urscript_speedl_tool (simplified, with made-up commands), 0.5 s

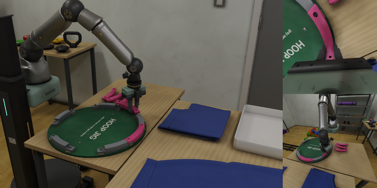R -40 652 1289, -4 100 4, 81 1 59, 25. Camera 685, 0 41 91, 100 0 0

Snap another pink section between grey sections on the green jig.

speedl(in_tool([-0.005, 0.000, 0.020, -0.02, -0.06, 0.00]), a=5)
rq_move(255)
